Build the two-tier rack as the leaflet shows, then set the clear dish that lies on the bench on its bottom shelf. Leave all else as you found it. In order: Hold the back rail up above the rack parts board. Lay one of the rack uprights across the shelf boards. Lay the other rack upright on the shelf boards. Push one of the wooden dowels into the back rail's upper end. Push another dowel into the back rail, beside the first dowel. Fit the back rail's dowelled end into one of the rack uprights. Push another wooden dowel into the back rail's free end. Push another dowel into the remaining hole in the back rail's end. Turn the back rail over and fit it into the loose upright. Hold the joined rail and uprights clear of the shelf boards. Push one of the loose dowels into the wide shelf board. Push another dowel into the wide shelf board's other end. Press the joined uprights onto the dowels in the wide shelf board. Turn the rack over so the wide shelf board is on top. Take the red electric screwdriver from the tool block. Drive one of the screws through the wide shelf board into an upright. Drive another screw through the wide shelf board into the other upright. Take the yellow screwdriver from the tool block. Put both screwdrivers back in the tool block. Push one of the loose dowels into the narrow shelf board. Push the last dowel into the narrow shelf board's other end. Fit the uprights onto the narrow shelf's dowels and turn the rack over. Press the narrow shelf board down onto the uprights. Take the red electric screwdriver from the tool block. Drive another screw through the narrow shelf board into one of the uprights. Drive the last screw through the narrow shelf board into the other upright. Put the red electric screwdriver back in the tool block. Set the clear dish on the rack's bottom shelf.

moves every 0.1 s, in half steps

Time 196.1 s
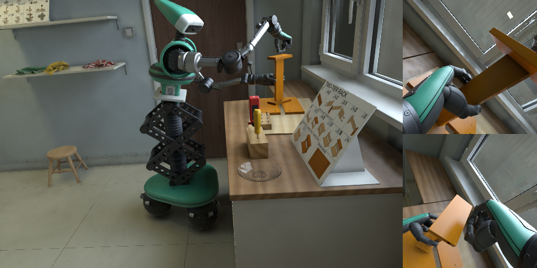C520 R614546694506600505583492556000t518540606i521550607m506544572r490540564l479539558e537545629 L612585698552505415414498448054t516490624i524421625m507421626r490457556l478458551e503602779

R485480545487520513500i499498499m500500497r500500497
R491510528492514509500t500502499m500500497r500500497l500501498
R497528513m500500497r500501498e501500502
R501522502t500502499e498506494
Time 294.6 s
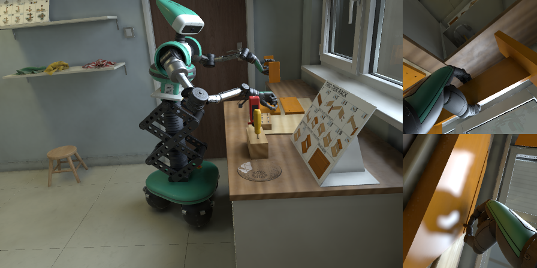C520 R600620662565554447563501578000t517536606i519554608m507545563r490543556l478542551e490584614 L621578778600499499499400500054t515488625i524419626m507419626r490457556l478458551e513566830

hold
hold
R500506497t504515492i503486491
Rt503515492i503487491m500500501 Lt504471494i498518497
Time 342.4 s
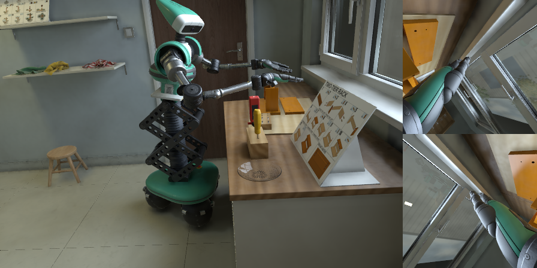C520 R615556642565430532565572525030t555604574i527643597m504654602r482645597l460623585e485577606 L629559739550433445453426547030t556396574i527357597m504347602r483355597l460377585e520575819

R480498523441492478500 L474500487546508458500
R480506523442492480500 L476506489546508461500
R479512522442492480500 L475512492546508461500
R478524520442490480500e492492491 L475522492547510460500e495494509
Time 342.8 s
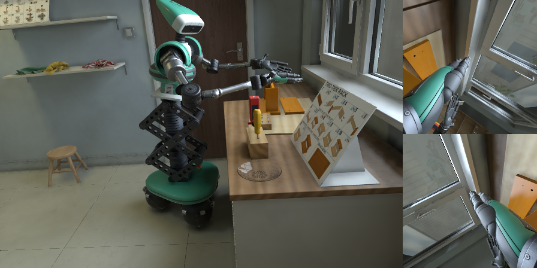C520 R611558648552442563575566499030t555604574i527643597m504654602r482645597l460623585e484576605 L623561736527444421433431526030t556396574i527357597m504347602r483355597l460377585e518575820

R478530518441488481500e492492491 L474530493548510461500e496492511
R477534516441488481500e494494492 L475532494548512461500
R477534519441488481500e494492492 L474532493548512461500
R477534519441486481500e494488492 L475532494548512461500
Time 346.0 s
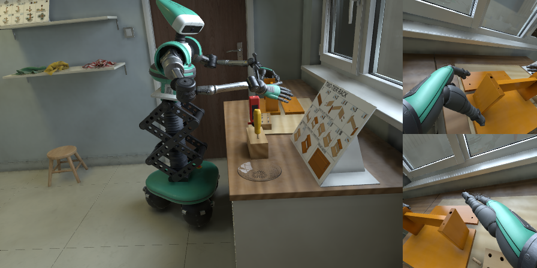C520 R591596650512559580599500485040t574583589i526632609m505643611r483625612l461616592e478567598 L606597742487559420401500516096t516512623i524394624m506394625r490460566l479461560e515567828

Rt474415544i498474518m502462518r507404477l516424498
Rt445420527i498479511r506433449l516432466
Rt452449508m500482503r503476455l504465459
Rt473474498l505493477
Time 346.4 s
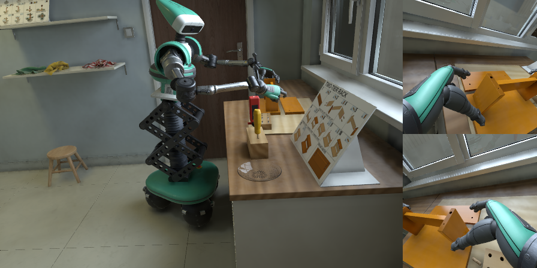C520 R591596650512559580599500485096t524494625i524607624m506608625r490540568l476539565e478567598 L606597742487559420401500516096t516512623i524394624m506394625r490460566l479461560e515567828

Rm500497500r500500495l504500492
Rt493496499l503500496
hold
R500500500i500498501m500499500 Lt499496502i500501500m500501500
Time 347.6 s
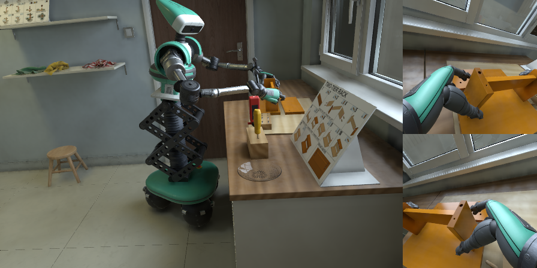C520 R593604662513559580599500484086t515496625i524596626m507598626r490540566l478539560e482571601 L604603729488558420401501516084t515500626i523401626m506401626r490459565l479460559e518571823

Rt500509499i500490499m500489499 L497510487t500506499i500497499m500498500r500500501l500500501
R500500500t500508499i500491499m500489499 L499504496r500501501l500501501
Rt500509500i500490500m500488500 Lm500496499
Rt500511500i500499500m500495500 Lt500501499i500500499m500503499
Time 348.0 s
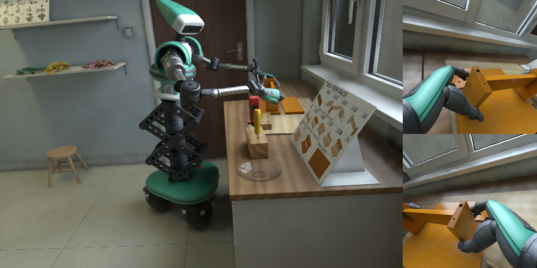C520 R594604662513559580599500484066t515505624i524586625m507586625r490540566l478539560e482571601 L604604728488558420401500516092t515506625i523399626m506399625r490460566l478461559e519572822

Rt500513500i500494500m500496500r500500499l501500499 Lt500493500i500507500m500509500
Rt502534495i499484499m499486497r500500497l501500497 Lt500490500i500511500m500512500
Rt504551486i498473496m499475494 Lt500490500i500511500m500512500
Rt504553484i498471495m499473493r500500497l501500497 Lt500491500i500510500m500512500
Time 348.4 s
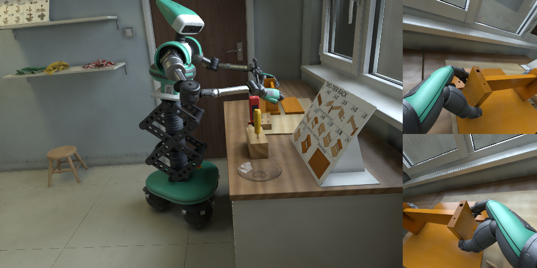C520 R593604662513559580599500484064t515508625i524586625m506586625r490540563l479539557e482571601 L604603728488558420401501515068t515495625i523412626m506412625r490460566l478461559e519572822

Rt505554482i498469494m499472492r500500497l501500497 Lt500491499i500510499m500502500
Rr500500497 Lt500492500i500503500m500505499
Rr500500497l500500498 Lt502470497i499512500m500515497r500499498l501499498
Rt504551484i497471495m499474493r500500497l500500498 Lt504452489i498523498m499525494r500500497
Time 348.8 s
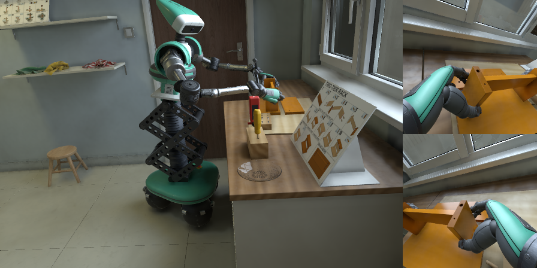C520 R593604662513559580599500484063t515508624i524586625m506586625r490540560l479539554e482571601 L604604728488558420401501516064t515493625i523413626m506413625r490460565l479461558e519572822

Rt503546488i498475497m499476495l500500498 Lt504448485i498526496m499527493r500500497l501499497
Rt503540491i498478497m499480496r500501498l500501498 Lt504447483i498529495m499529492r500500497
Rt502536493i499480498m500482496 Lr500500497l500500498
Rt502533494i499481498m500483497 Lr500500497l500500498
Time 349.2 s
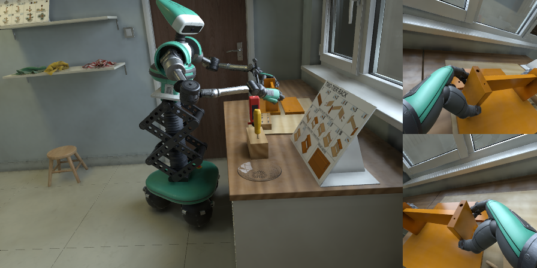C520 R593604662513559580599500484064t515507624i524586625m506586625r491541557l479540552e482571601 L604604728488558420401501516063t515492625i523414626m506414625r490460561l479460555e519572822

Rt502531495i499482498m500484497r499501499l500501499 Lr500500497l500500498
Rt502534494i498481498m499483497 Lt504450485i499527496m500528493l500499498
Rt503542491i498477497m499479495r500501499l500501499 Lt503455488i499524497m500525494r500499497l500499498
Rt504548487i498474496m499476494r500502499 Lt503459491i499522498m500523495l500499498
Rt504552484i498472495m499474493 Lt502462492i499520498m499521496l500499498
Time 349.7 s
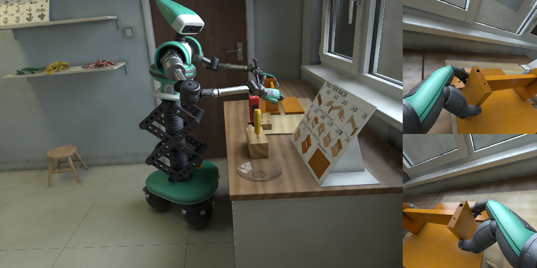C520 R593604662513559580599500484064t515507624i524586625m506586625r490542556l478541551e482571601 L604604728488558420401500515063t515492625i524414626m506414625r490459557l478459552e519572822

Lt502464493i499519498m499520496r500499499
Rt504551485 Lt502465493i499518498
Lt502462492i498520498m500521495r499498499
Rt503547488i498474497m500476495 Lt503457490i498522497m500524494
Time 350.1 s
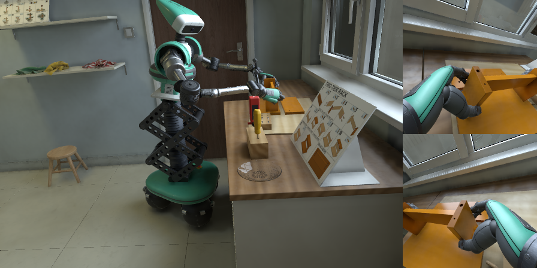C520 R593604662513559580599500484063t515507624i524585625m506586625r490543556l478541551e482571601 L604604728488558420401501515064t515492625i524414626m506414625r490458556l478458551e519572822

Rt503543490i498477497m500478495 Lt503450486i498526496m499527493
Rt503540492i498478498m500480496 Lt504448485i498527496m499528493
Rt502539492i499479497m499481496 Lt504449485
Rt502538493i499480498
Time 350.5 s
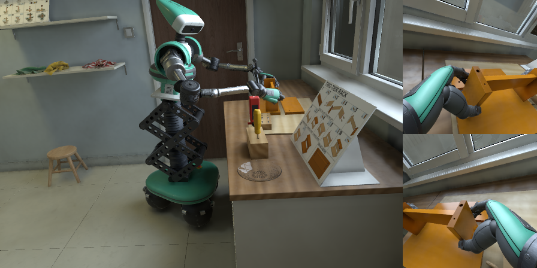C520 R594604662513559580599500484064t515507624i524586625m507586625r490543556l478541551e482571601 L604604728488558420401501515063t515492625i523414625m506414625r490457556l478458551e519572822

Rt502537493m499482496 Lt503451486i499525496m499526493
Rt502539492i498479498m500481496 Lt503453488i499524497m500525494
Rt503545489i498476497m500478495 Lt503455488i499523497m500524494
Rt503548487i498474496m499476494 L498498501t503456489i498522497
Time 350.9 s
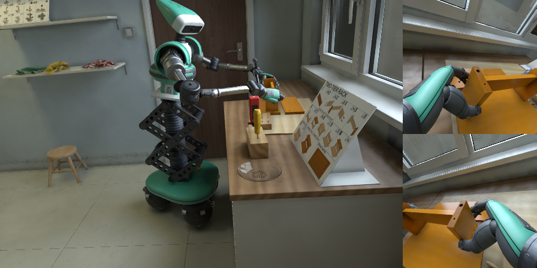C520 R594604662513559580599500484064t515507624i524585625m507586625r490543556l478541551e482571601 L604604728488558420401500515063t515492625i524414625m507414625r490457556l478458551e519572822

Rt504550486i498473496m499475494 Lt502458491i498521498m499523495
Lt502459491m499522495
Rt504549487m499476494
L498498501
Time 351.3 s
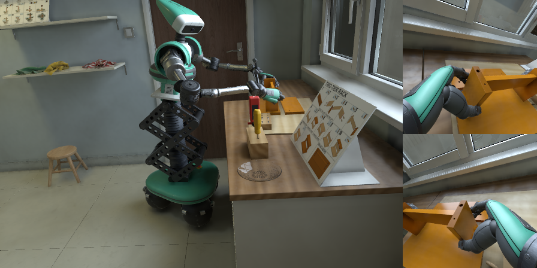C520 R594604662513559580599500484063t515507624i524585625m506586625r490543556l478541551e482571601 L604604728488558420401501515063t515492625i523414626m506414625r490457556l478458551e519572822

Rt503546489i498476497m499478495 Lt502458491
Rt503544490i498477497
Lt503457490m499523495
Rt503542490m500479495
R499492498t503543490 L498490501
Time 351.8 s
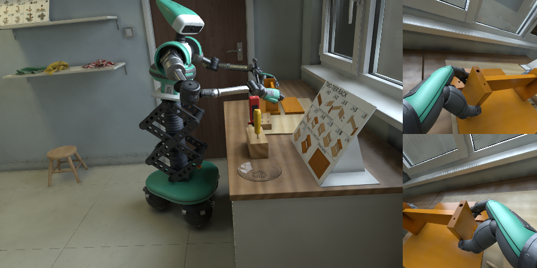C520 R594604662513559580599500484064t515507624i524585625m507586625r490543556l478541551e482571601 L604603728488558420401501515063t515492625i523414626m506414625r490457556l478458551e519572822

R499480498t503544490 L498478501501502502500t503456489i499523497m500524494
R500462500500500497500t503545489i498476497m499478495 L500460503
R500448500 L500448503e505474509
R496440498501498502500 L497440503
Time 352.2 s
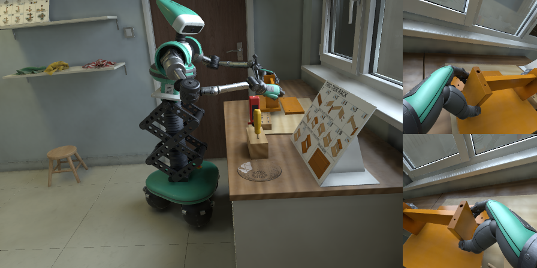C520 R594597662513559580599500484064t514507624i523585625m506586625r490543556l478541551e482569600 L604596728487559420401500516063t514492625i524414625m506414625r490457556l478458551e519569824

R497432497504498505500 L498432501498500504500
R499432498507500512500 L500434503497500515500t504457490i499522497m499523494
R499438498510500522500 L500440503496500527500
R496450498515500529500 L497450503494500533500
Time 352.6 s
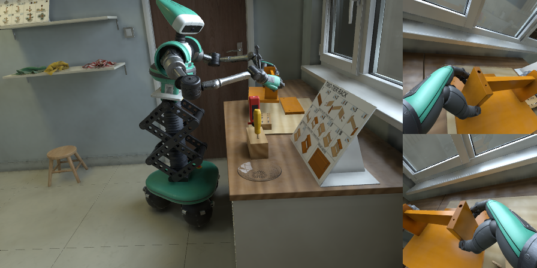C520 R593584662507555583598512484064t514507624i523585625m506586625r490543556l478541551e484565599 L604584728480555419402488515063t514493625i524414625m506414625r490457556l478458551e522564824

R495462497518502532500 L494464502493500536500t504458491i498521498m500522495
R492472499518502535500 L493474503493498536500
R490478498516502533500t506546489 L491478505493498536500t505459491i498520498
R489482499518504532500 L488482504493496536500
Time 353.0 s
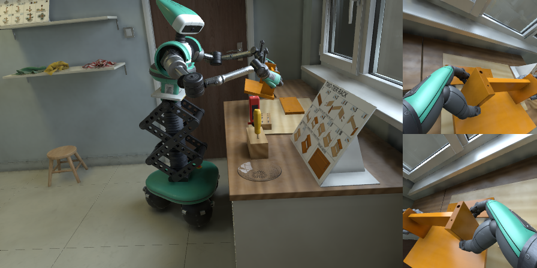C520 R591579662497545589592536485064t513507624i523585626m506586625r490543556l478541551e488563600 L602578729469545416408464515064t514493625i523414626m507414625r490457556l478458551e525562822

R486484498518504532500t507544490e510488500 L487484503493496536500t506457490i499521497m499523495
R484486500516504533500 L485488504493496536500
R483490501516506533500 L484490505493496536500
R481494502516506533500 L481494505494494538500
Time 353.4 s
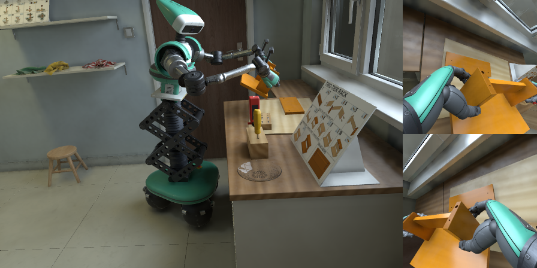C520 R588577663492533594580558487064t514507624i523585626m506586625r490543556l478541551e489561600 L599576729462533413420442513063t514492625i524414625m506414625r490457556l478458551e526561821

R478496502516506533500 L478496505496494537500
R477496500515508534500t507543491i498478497m499479496 L478498505496492537500
R477498500515508534500 L478498505496492537500
R476500502515508534500 L477498506496492537500t507458491
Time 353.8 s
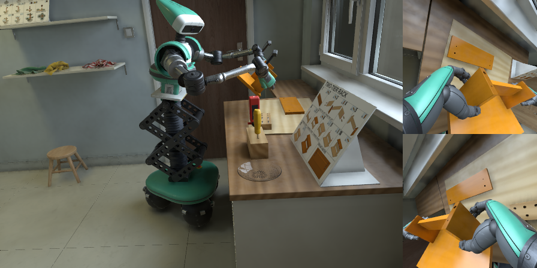C520 R584577663491521597563577490064t514507624i523585625m506586625r490543556l478541551e489560600 L594576730461521411437423509063t513492625i524414625m506414625r490457556l478458551e526561822

R474500503514510533500 L475500507495492535500
R474500503512510534500t508544490i499477497 L474500506498490535500
R473498501512510534500t508546488i499475496m500477495 L473498504498490535500
R471498503512510534500t508548487m500476494 L471498505498490535500
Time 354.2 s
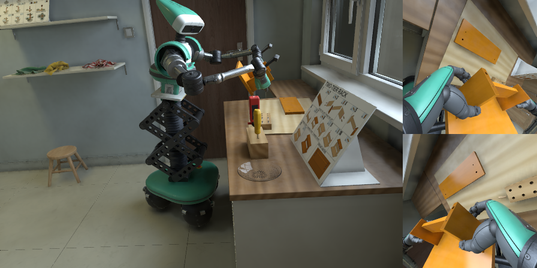C520 R579577664495511599542590493063t514507624i523585626m507586625r490543556l478541551e487560598 L589576731464511408458410506063t514492625i524414625m506414625r490457556l478458551e524560823

R470500504512510534500 L471500505499490537500
R470500504510510535500t508546488m499477495 L471500505500490536500
R470500504509512534500 L471498505500488536500t508458491i498521498
R470498504509512534500t508544489i498476496 L469498507500488536500
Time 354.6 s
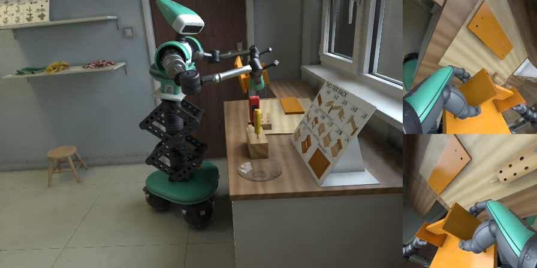C520 R573577665502503600519598496063t515507624i524585626m507586624r490543556l478541551e484559597 L583576732470503405482402502064t515492625i524414626m506414625r490457556l478458551e522559826

R470498504508512535500 L468498505502488534500
R470498504508512535500t507543490i498477497m499478496 L469498507505488535500t507457490i498522497
R468498505506512533500 L468498505503488536500t506455489i498523497m499525495
R468498505505512535500 L469498507505488535500t506454488i498524496e490484513
